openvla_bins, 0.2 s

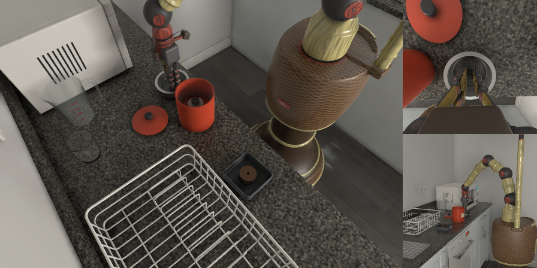R -109 -196 983, 5 54 84, -61 -65 45, 16. Base. Camera 1666, -4 -54 -84

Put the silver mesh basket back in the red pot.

127 113 103 128 128 128 20 128 128 128
